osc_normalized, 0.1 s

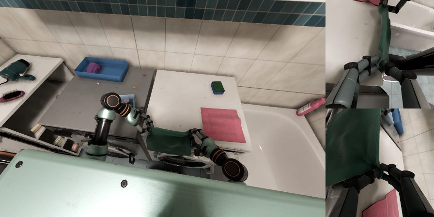R 357 -98 904, 67 58 -46, 57 0 82, 0, tips 0 -8 143, 12 8 146, -12 7 145. L 358 117 905, -9 -66 -75, -98 -5 17, 0, tips 0 7 142, 12 -9 145, -12 -8 145. Base. Head 9 57. Camera 120 11 1482, 53 8 -84, 15 -99 0

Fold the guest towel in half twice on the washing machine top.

[0.077, -0.004, -0.009, -0.002, 0.113, -0.005, 1.00, 0.000, 0.000, 0.000, 0.000, 0.000, 0.000, 0.000, 0.000, 0.000, 0.077, 0.003, -0.007, 0.000, 0.000, 0.000, 1.00, 0.000, 0.000, 0.000, 0.000, 0.000, 0.000, 0.000, 0.000, 0.000, 0.000, 0.000, 0.000, 0.000, 0.000]
